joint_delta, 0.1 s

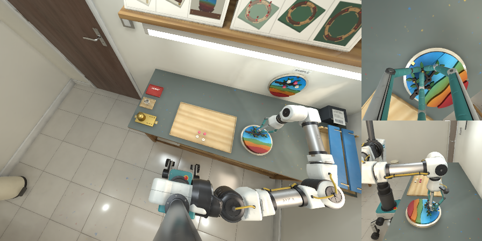R joints 104 79 -96 84 -89 90 1, 520 -511 50, 0 0 -100, -100 -7 0, 8, tips 0 -8 198, 11 6 199, -8 5 199. Torso joints 247. Base. Camera 148 -1 945, 35 7 -93, 18 -98 -1

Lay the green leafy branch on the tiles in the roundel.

R499490498487503510484498t500513495i479488490m521492491
